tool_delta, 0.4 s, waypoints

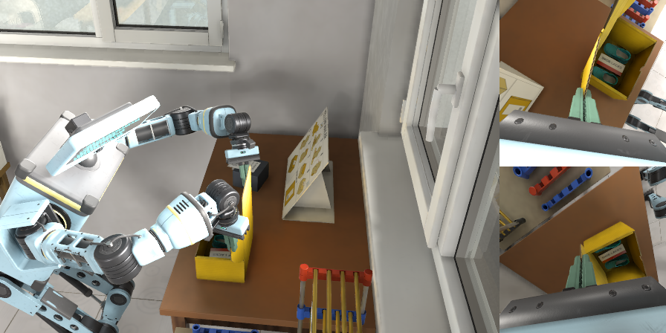R -56 1049 1165, 10 98 15, -91 3 42, 2. L -18 1064 1508, 14 87 -48, -97 3 -23, 2. Base. Camera 1253, 0 55 83, 100 1 0

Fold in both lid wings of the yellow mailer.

R496523502508498535498 L503526504519501471498 B500500500
